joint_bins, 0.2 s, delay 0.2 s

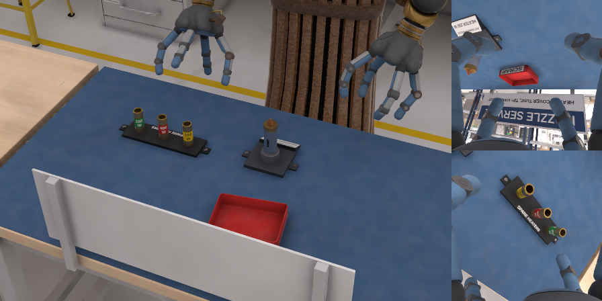R joints 95 46 -134 127 1 -68 146, 539 -247 169, 60 -1 -80, -1 -100 0, 164, tips 0 -93 180, 146 0 158, 0 90 179, -146 0 158. L joints 31 -2 -19 118 24 -97 -77, 598 233 209, 38 -34 -86, -23 87 -44, 131, tips 0 80 179, 71 0 179, 0 -71 179, -71 0 179. Torso joints 677. Camera 2093 344 1307, -73 -24 -65, -29 96 -3

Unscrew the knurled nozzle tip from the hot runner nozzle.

128 128 128 128 128 128 128 221 128 128 128 128 128 128 128 128 128 128 128 128 119 124 125 133 116 132 78 139 128 122 128 128 128 128 128 128 128 128 128 128 128
